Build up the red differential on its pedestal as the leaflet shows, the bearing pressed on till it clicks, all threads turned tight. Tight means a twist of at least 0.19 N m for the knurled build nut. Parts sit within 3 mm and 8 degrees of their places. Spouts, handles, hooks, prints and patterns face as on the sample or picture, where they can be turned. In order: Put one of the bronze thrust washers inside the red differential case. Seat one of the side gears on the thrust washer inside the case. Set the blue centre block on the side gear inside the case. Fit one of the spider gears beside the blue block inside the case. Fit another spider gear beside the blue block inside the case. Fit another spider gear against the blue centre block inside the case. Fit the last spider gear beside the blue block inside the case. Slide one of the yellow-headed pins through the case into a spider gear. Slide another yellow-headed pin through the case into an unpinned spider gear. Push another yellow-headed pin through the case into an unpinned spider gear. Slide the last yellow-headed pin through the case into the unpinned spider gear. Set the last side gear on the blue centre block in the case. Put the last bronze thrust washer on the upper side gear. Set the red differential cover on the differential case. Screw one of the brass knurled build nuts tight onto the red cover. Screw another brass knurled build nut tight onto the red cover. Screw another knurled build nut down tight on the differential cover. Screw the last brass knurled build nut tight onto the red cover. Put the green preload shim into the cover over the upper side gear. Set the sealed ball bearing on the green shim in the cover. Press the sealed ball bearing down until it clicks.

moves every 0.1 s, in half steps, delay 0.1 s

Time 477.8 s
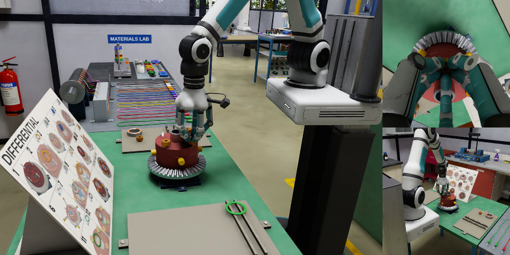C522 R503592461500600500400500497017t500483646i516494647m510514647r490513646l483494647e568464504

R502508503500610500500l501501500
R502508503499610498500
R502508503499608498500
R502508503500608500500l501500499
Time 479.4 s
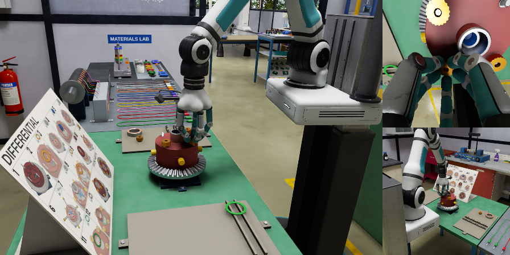C522 R503593461500600500575500567021t500482647i516494647m512513647r489516647l483496647e568464503

R502494503500486500500t500495499i508501500m499508500r498501498l497492500
R502490503501464504500t500495499i508500500m500509500r497502499l496492500
R501492502500434507500i504498500m502505500l496497500
R504496502502412509500t500499500i500497500m503500500r498503501l497502500
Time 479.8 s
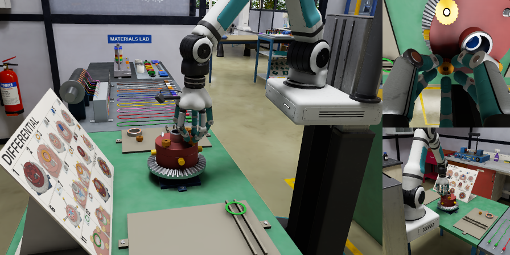C522 R503592461498600500560501580028t500477646i523496646m510520647r487516646l480489647e569463504

R504498502504400509500l498504500
R504498502507396512500m502498500r500501501
R504498502508396511500l500502500
R504498502510398510500
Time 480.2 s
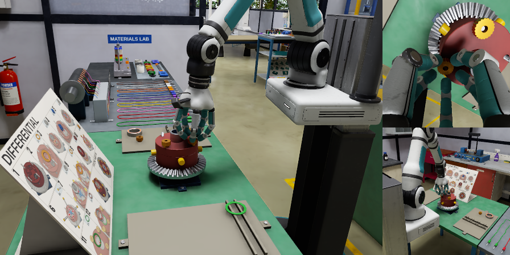C522 R503592461490600500491499600031t500477646i522493646m513519647r486519647l478492647e572462505

R502498503511400512500
R502500503511412512500
R504500502510430507500
R504500502509446506500
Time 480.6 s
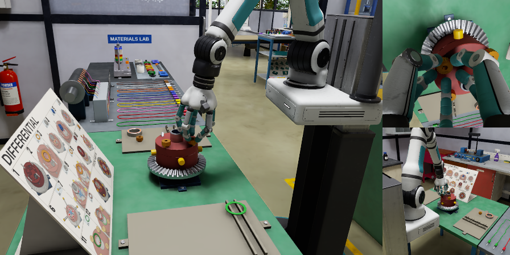C522 R503592461483599499431489571031t500477646i522493646m514519647r486519647l478493647e574460505

R501500502506456505500
R501506502505466504500
R502516503504480502500
R502518503503492500500
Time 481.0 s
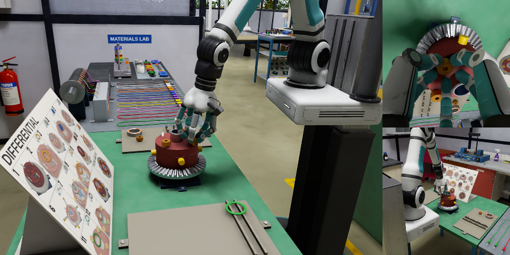C522 R503593461481598498413484547030t500477646i522493646m514519647r486519647l478493647e575460505

R502510503501498502500
R501500502t500503500i497501500m498497500r502497500l503501500
Rt500505500i496501500m497496500r503496500l505502500
Ri496501500m497496500r503496500
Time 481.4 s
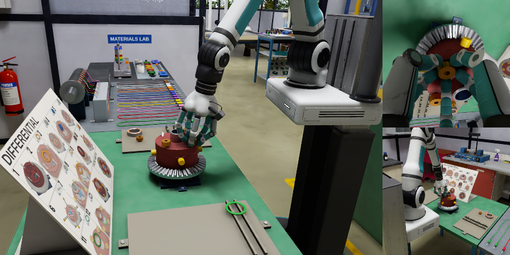C522 R503595461480598499413482545028t500478646i521493647m513518647r487517647l479493647e574461504

Rt500501500i495501500m497496500r504495500l505502500
Rt500504498i494502497m496495497r504494497l507502497
Rt500515492i480506488m488482487r513482487l521507487
Rt500525484i469510476m480473475r520473474l533511474
Rt500527482i465512472m478470471r522470470l536512470
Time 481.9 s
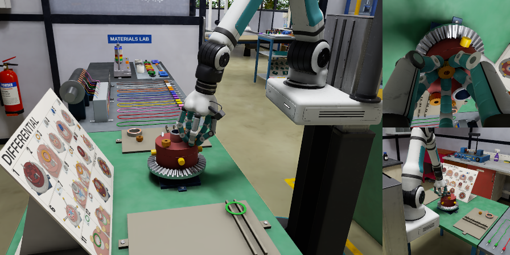C522 R503595461480598499413483545021t500481646i518494647m511515647r489514647l482494647e574461504

Ri466512472l535510471
Rm479470472
R501496502500508500500i467512473r520470471l535508472
R501496502500522500500
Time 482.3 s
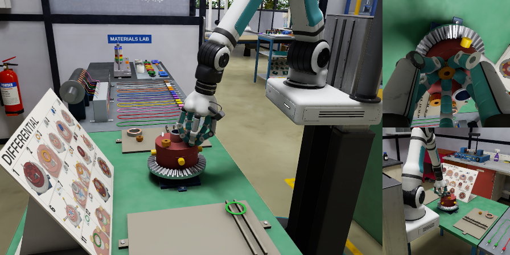C522 R503595461480598499413483546020t500482646i517493646m510515646r490514646l483496646e574461504

R500496500498534501500
R500496500498540501500
R500496500501542502500i468515473l535507473
R500496500501542502500
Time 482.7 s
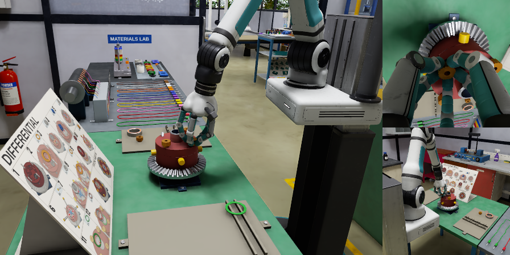C522 R504595461481598504426484566020t500482646i517491646m512514646r492515646l483496646e573462503

R500496500500542503500t500525483i468517473m476472471r517468471
R500496500498542501500
R500496500500534500500i468518473r515467471l535505473
R498496501501518502500
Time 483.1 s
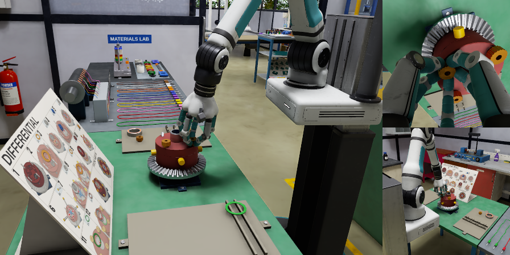C522 R504595461483598509448484584020t500482645i517491646m513513646r493516646l484497645e572463501

Ri469519473m474473471r514465471l535503474
hold
Rm473474471r513465471l535502474
R500496500500508500500
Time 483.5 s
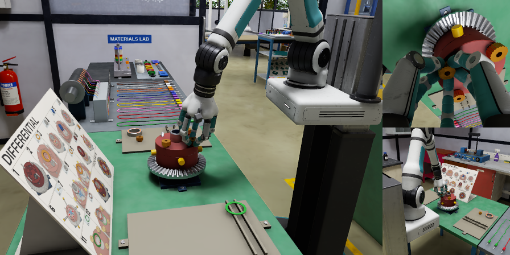C522 R504595461483598510452483586020t500482645i518493646m513513646r493516646l484497646e572463501

R500496500500522500500
R500496500501526502500
R498496501500518503500i468519472m472475471r512464470l535501473
R498496501t501525484l535499474
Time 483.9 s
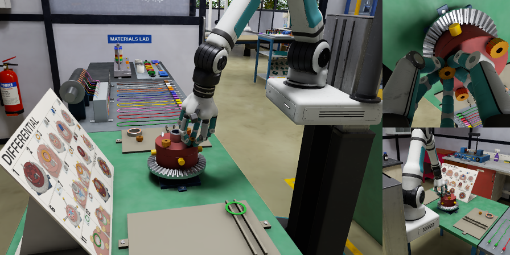C522 R504595461484598512461483591020t500482645i517492646m514512646r493516646l484497645e571464500

hold
Rt501525484i469521473m470476471l536498474
Rt500515492i480512487m482484486r510479485l522501487
Rt500501499i498501499m498498499r501498499l502500499
Rt500499500i501500500m501500500r500501500l499500500
hold
Rt500500499m500501499r500499499l501499499
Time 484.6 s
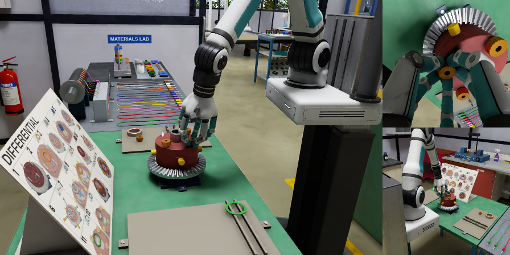C522 R504595461484598512463483591024t500480646i518491646m515513647r490517647l481498646e571463500

Rt500500499i501501499r500499499l501499499
Rt500499499i502500500m501502500r499500499l501498499
Rm501503500
Ri501500500
Rl502499499
Rt500501501i499500500m501503501
Rt500501500
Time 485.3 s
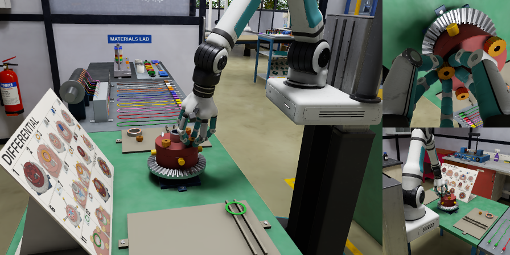C522 R503595461484598512464483592026t500479646i520492646m515514645r489518647l480496646e571464500

Rt500501500m502504501l502499499
R502492503
R504478499m502504502
R506462498500496497500t500498500i502499500m502503501r499501500l500499499
R504450499502486496500m501500500
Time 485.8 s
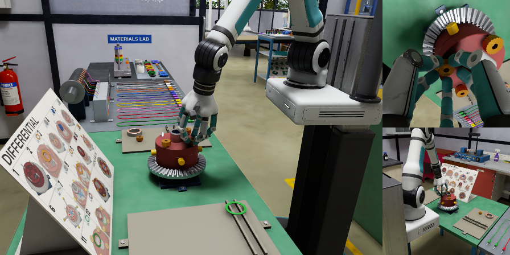C522 R504592461484598512464483592028t500479645i519491646m517517647r489518646l481495645e572463501

R499444506502476496500t500497500i503500500m499501499r497503500l496499500
R494448515502468493500t500498501i503501501m498502500l496498502
R485460526502466493500t500498501
R475478536502464493500m499502500l498498501
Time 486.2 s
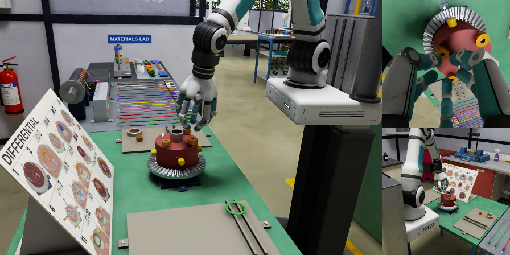C522 R503582462486598511446483583033t500476646i522492646m516519646r486520646l478494646e577460505

R466496545502464493500m499501500r499500500
R463506550502464493500i501500500
R462512556502464493500
R459516558502462493500
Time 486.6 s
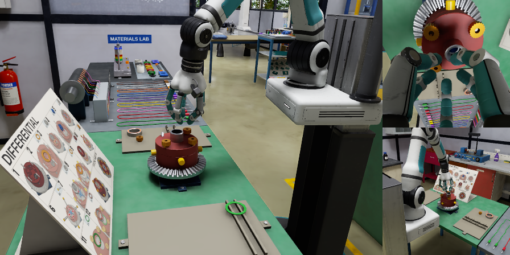C522 R495581472488599509426485565034t500475646i523492647m515520646r486521646l476492646e575460508

R457520560501462494500
R456524561501462494500
R455524564502464496500
R455526564502462496500
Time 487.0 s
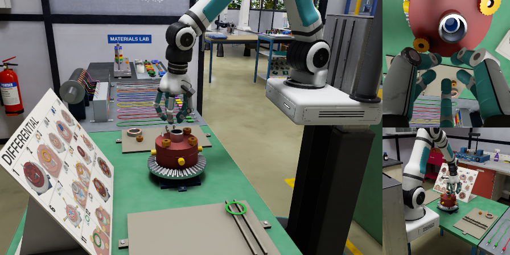C522 R486586484491599507410489542034t500475646i524492647m515520646r485520646l476492646e568462511

R454526565501462494500
R454528565501462494500
R454528565500462497500
R454528565500462497500
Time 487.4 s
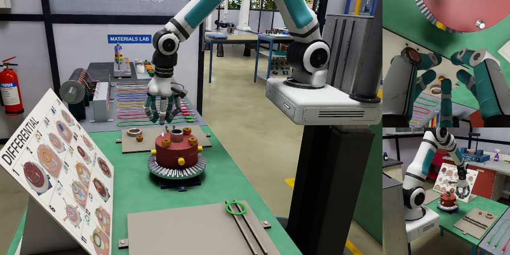C522 R476592497494600505402493516034t500475646i524492647m515520646r485520646l476492646e559466514

R454528565499462496500
R454528565499462496500
R455528564500462497500
R457528562500462497500
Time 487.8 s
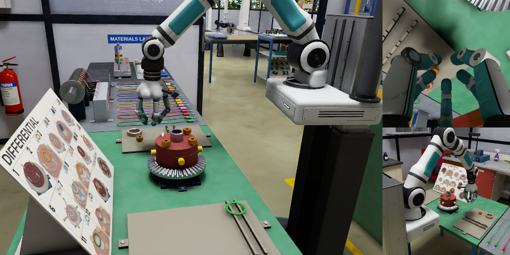C522 R465599511496600503401496488034t500475646i524492647m515520646r485520646l476492646e549473519

R459532558499462496500
R461536554499462496500
R464540549499464498500
R471544544499464498500
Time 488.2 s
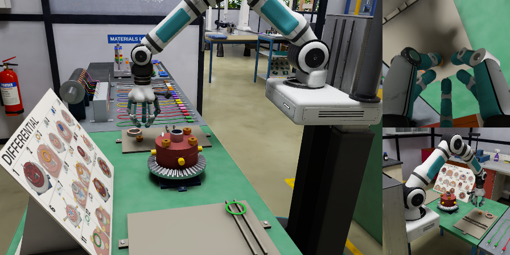C522 R456607523499600501408499461034t500475646i524492647m515520646r485520646l476492646e540481524

R478546534499466498500
R489542518499472498500
R496530508499482498500
R500514503500492500500
